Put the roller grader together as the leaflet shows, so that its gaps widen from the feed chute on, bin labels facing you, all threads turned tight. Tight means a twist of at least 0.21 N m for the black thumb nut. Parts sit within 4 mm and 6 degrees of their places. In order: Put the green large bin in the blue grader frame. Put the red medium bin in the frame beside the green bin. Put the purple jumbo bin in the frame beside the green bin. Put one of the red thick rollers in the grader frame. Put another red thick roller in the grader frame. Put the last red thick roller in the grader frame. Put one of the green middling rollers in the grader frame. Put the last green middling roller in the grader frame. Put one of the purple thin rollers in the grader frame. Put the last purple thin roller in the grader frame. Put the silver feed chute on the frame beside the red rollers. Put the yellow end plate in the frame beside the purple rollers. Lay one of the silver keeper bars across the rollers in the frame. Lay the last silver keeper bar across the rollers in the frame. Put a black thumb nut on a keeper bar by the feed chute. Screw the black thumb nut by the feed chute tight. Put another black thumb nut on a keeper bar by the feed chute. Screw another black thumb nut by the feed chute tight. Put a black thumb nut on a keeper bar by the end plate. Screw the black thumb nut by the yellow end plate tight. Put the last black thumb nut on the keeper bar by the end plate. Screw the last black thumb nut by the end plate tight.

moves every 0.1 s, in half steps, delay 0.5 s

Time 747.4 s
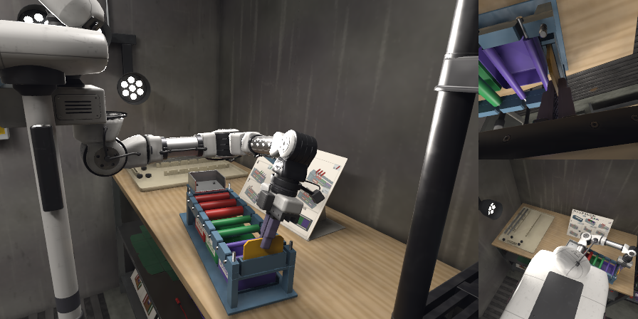C516 R515600405472595489538500408003e491559491

R499426510500500500516e492426503
R501428534500500498500e482440520
R502452562500500498500e468450543
R504484589500500498500e456464562
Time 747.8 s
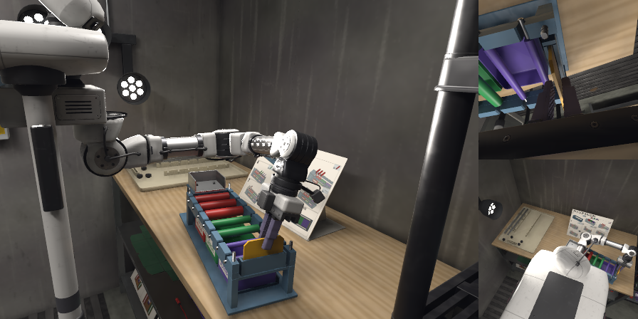C516 R515599405472595489538500408013e491558491

R504508607502498496500
R506518613502498496500
R506518613502498496500e441502571
R504518613e436484564
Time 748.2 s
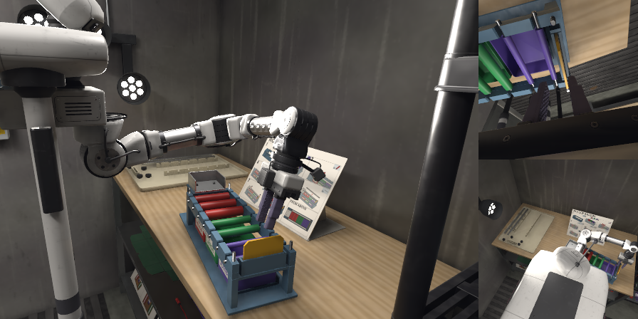C516 R515586411473596489538500408029e487545495

R504518613502500496500e437482556
R506518613502500496500e439498553
R506518613502498496500e441510549
R504518613502498496500e444516545
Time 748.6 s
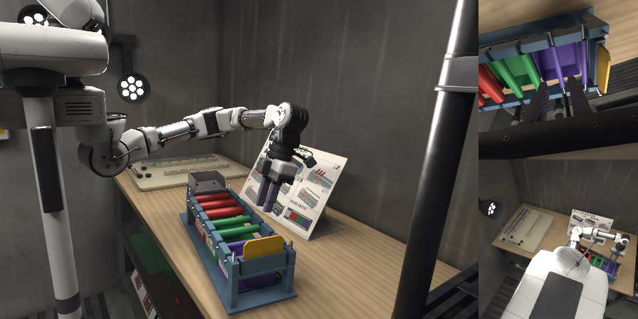C516 R516588434476597490540500408029e476544511

R504518613504498496500e446514539
R506518611e443484531
R506518611502498496500e445478525
R504516613e447492525
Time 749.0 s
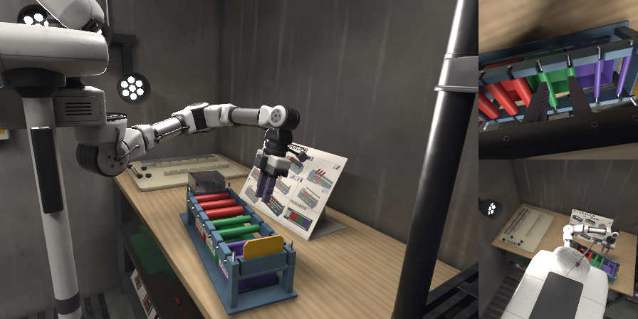C516 R517592458478597490540500408029e462543523

R502518613502498496500
R498520612502498496500
R490520610502498496500
R480520611502498496500
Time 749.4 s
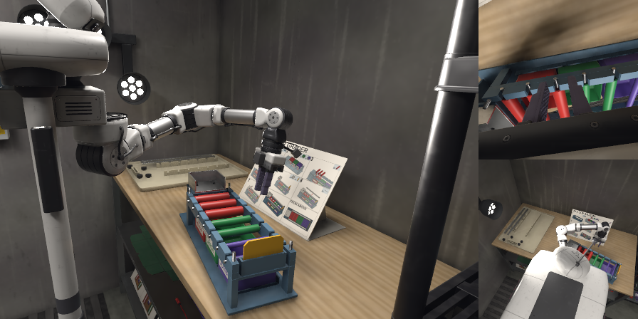C516 R519596481481598492541500409029e451542530

R472518608503498494500
R460518605
R451520600504498496500
R441520593504498496500
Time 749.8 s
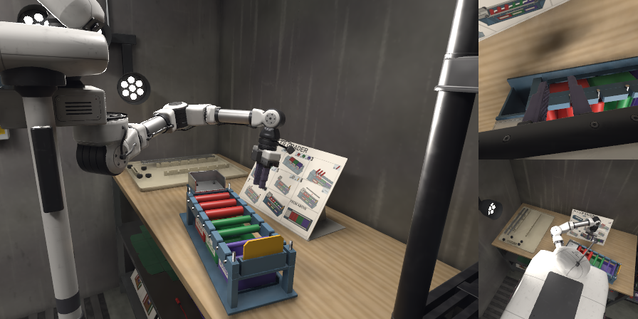C516 R518600505483598492542500409029e441544535

R434520588504500496500
R426518584502500496500
R419518577502498496500
R413518570502498496500
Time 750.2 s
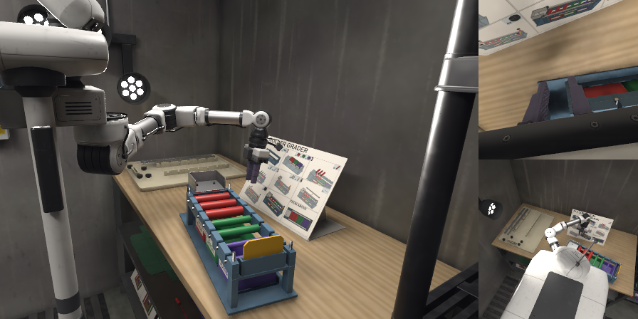C516 R510604527487599493544500410029e428547539

R410518566502498496500
R410516564502498496500e410514492
R408516564e415516488
R408516564502498498500
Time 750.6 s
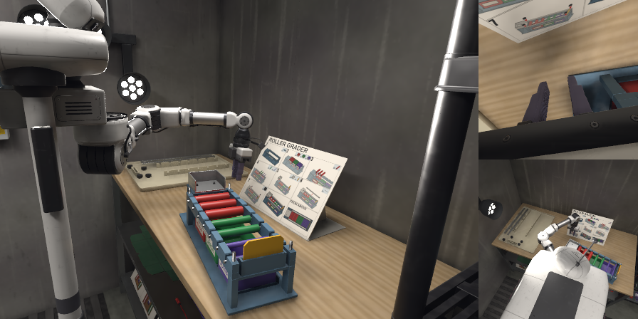C516 R495608544490599495544500410029e411548541

R408516564502498498500
R408518564502498496500
R408518564
R408518564502498496500
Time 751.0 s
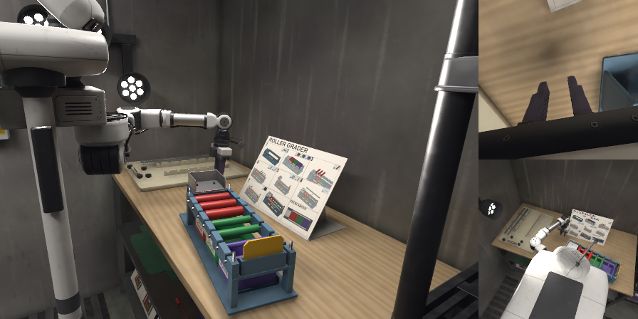C516 R476611558492600496545500411029e393551540

R408518562
R408518562502498496500
R408516564
R406516564502498498500
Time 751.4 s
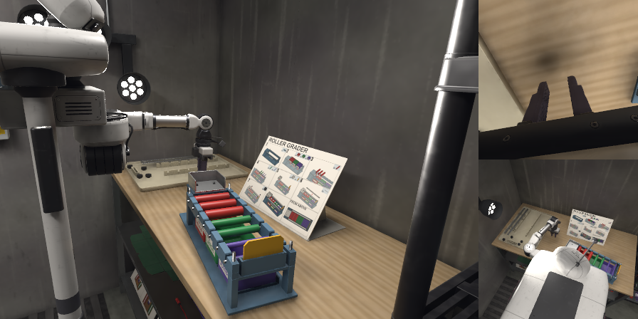C516 R457615572495600497546500411029e378553536

R408518564502498496500
R408518562
R423514553502500498500
R457508530
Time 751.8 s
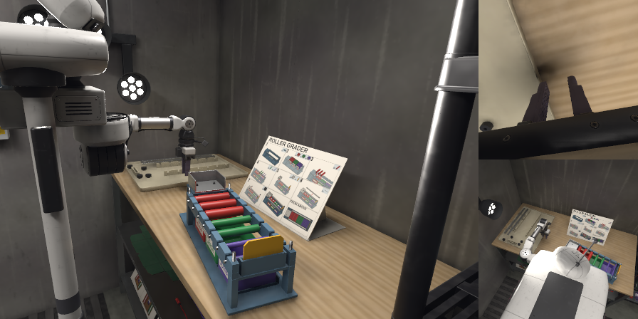C516 R438618585497600498547500412029e367556531

hold
R500500500
hold
R500500500e496518500
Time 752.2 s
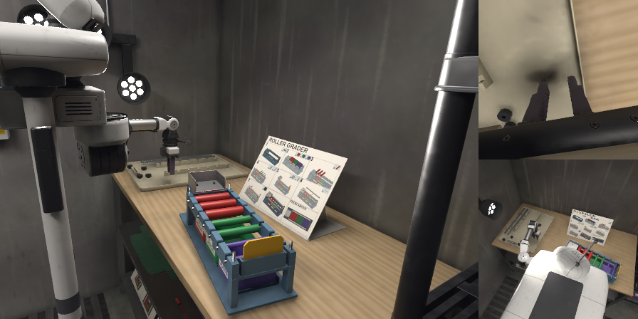C516 R419622598500600500548500412029e362558528

hold
hold
R498500500
hold
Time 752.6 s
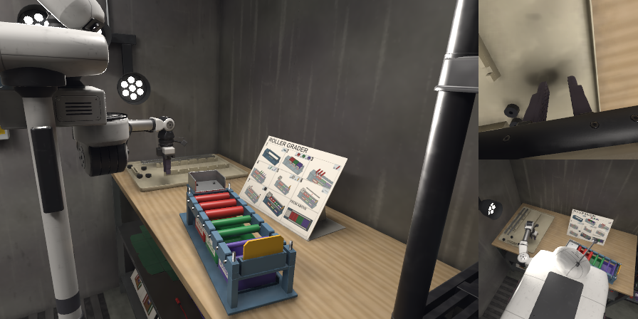C516 R417622599500600500548500412029e362558528

hold
hold
R498500500500498500500
hold
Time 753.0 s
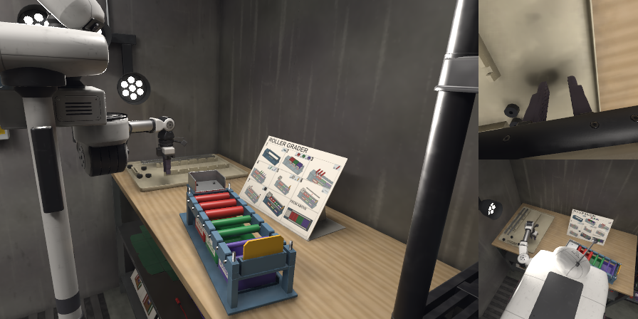C516 R418622599500600500548500412029e361561528

hold
Re516616499
Re522646496
hold
R498500500500500500500
hold
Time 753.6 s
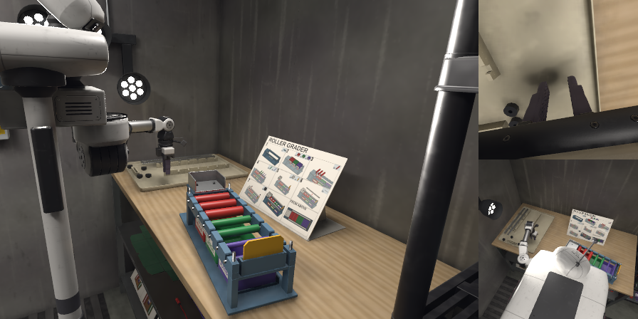C516 R417622599500600500548500413029e361561528

B500501500
B500505500
B501510500
B502515500
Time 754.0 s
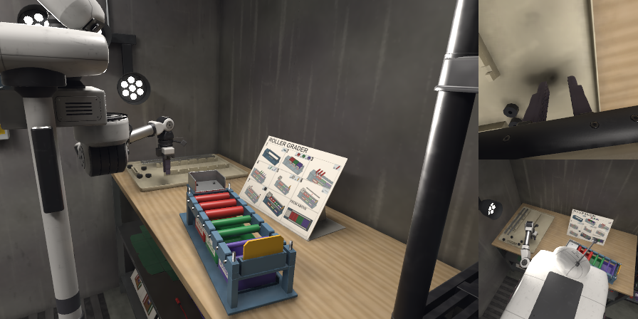C516 R418622599500600500548500412029e364579528

R500502502 B502520500
B503525500
B503530500
B503534500
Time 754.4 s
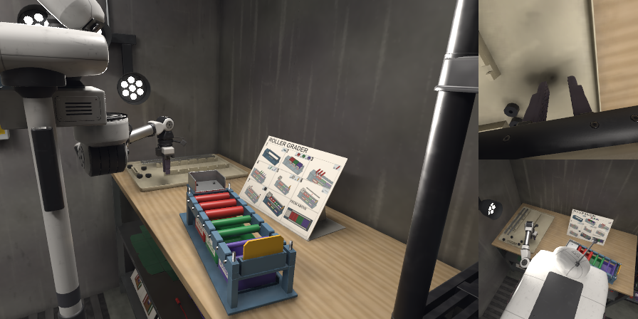C516 R417622600500600500548500412029e363579529

B504537500
B504539500
B504541500
B504543500
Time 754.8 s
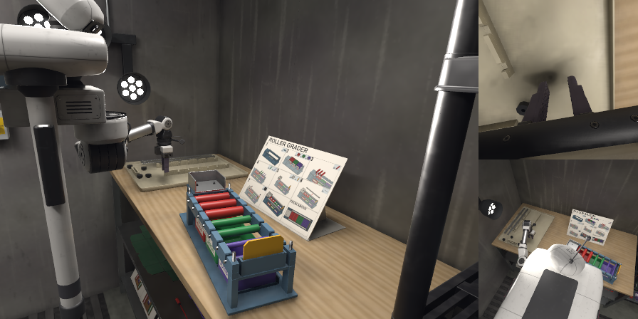C516 R413622608500600500548500412029e359579538

B505544500
B505545500
B505544499
B504543499
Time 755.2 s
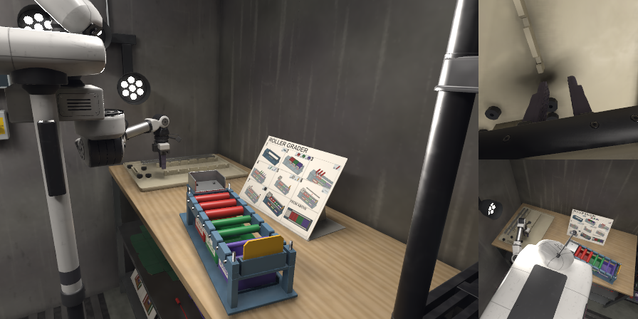C516 R407622622500600500548500412029e352579553

B504541500
B504538500
B504535500
B503532500
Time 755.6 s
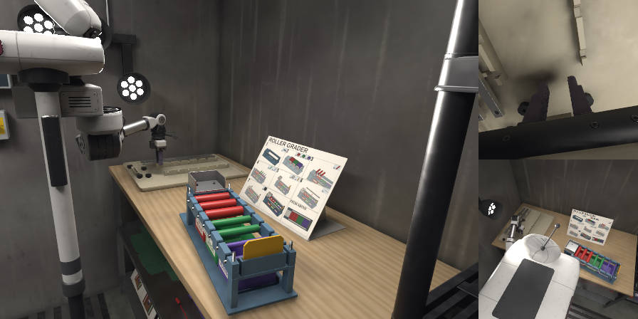C516 R399622639500600500548500412029e344579570

B503528500
B502523500
B502518500
B501513500
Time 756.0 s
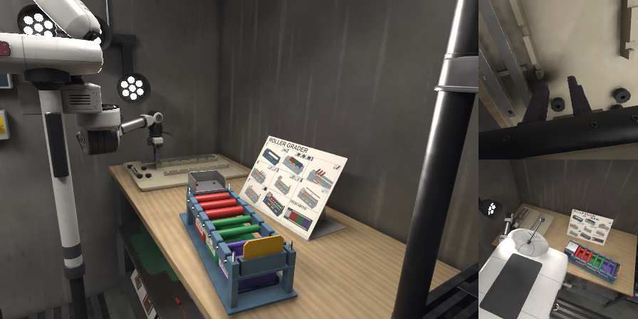C516 R392622655500600500548500412029e337579585

B501507500
hold
hold
R535502517
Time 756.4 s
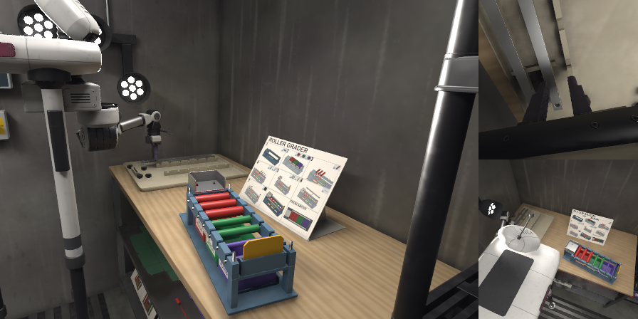C516 R387622665500600500548500412029e333579594

R567504536
R584506544
R583506542
R583504542500500500500
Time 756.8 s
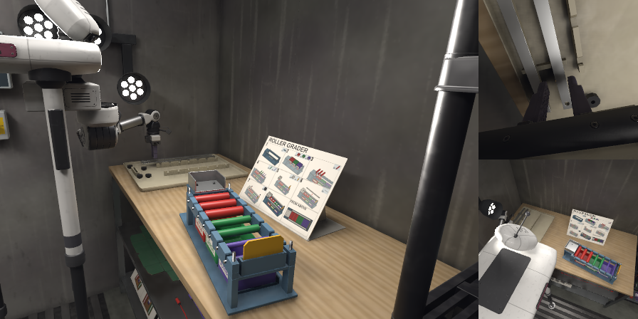C516 R386622667500600500548500412029e332579596

R581506542
R573508537
R561508532
R542514522
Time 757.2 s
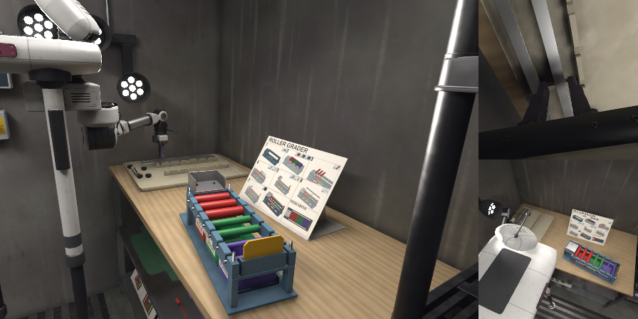C516 R399623674500600500548500412029e347576603

R523524512
R509530507
R502530502
R500520500500500500500
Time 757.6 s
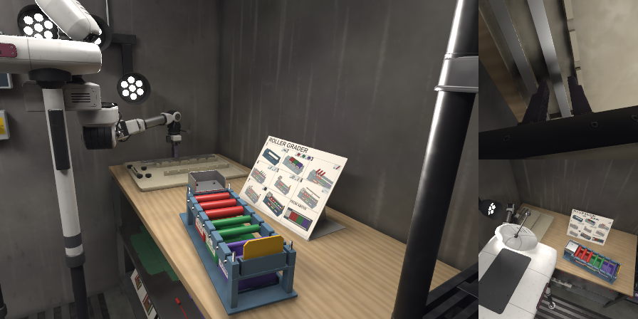C516 R415624682500600500548500412029e365573608

hold
hold
R500500500500500500471
R500500500
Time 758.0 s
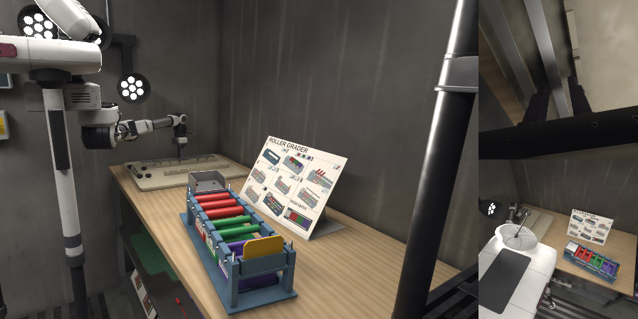C516 R419629685500600500548500412029e370574609

hold
hold
hold
hold
hold
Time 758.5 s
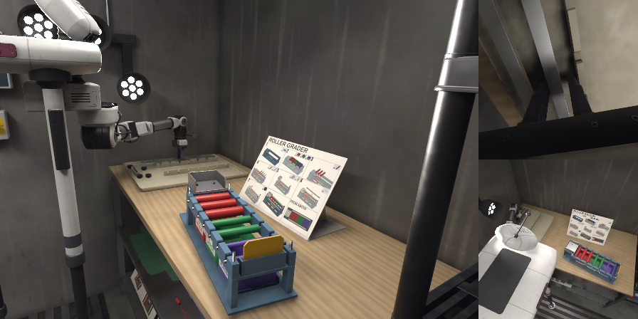C516 R419631685500600500548500412029e370575609

hold
R502464496
R505430490
R510430481500506500500
R513456467500514500500
R525476446500524500500e470512495
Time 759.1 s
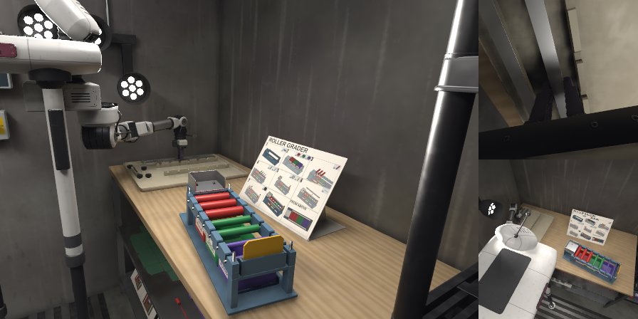C516 R419631685500600500548500412018e370575609

R535480425500530500500
R542480409500534500500
R547478402500536500500e468490495
R549480398500538500500e474478498
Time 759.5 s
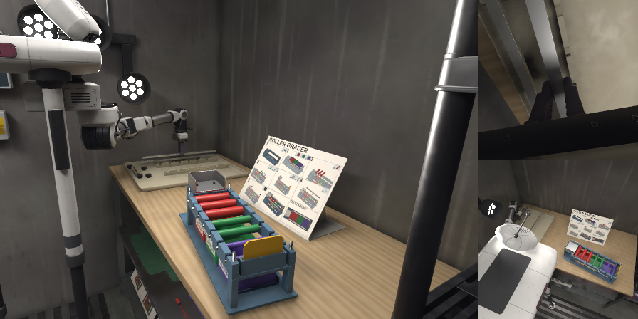C516 R421619680500600500544500410018e366570609

R550480396500540500500e482464500
R550482394498540500500e492468501
R550480396498540500500e500474502
R550480396498540500500e504468502
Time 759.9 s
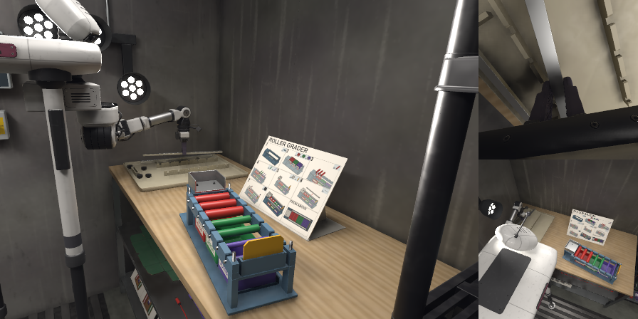C516 R429615662500600501521501402018e359572607

R552480396498540500500e516464505
R552480394500538500500e523474508
R552482394500538500500e532490507
R552480396500540500500
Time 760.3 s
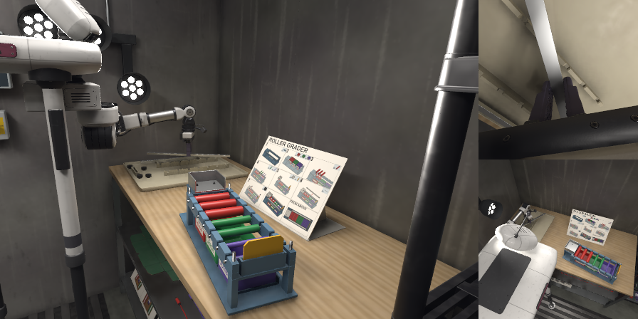C516 R439612641500600501493501400018e356566607

R552482396498540500500
R552480396498536500500
R552480396498534500500
R552480396500528500500
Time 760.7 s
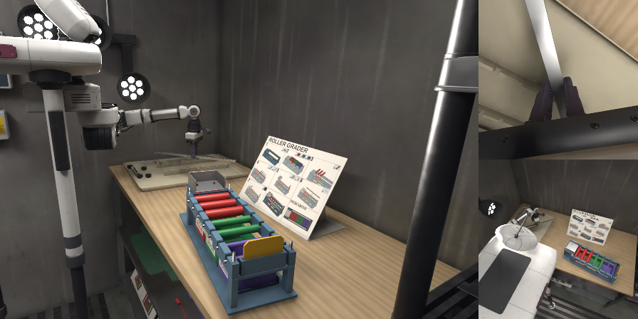C516 R449608619500600501465501406018e360561608

R551482398500522500500e570470500
R551482398500520500500e571456496
R552482396500518500500e581462491
R554482396498518500500
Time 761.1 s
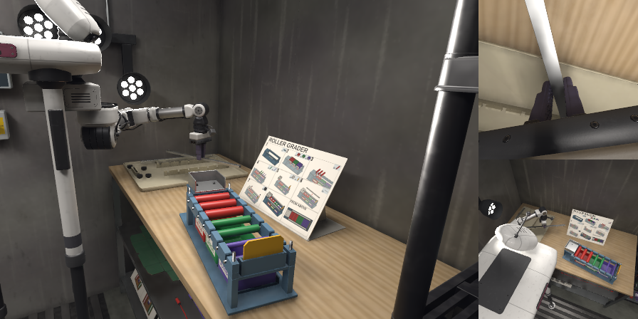C516 R460604597500600500441500419018e372558610

R554482396498520500500
R553482398498520498500
R551480398500518498500
R551482398500518500500
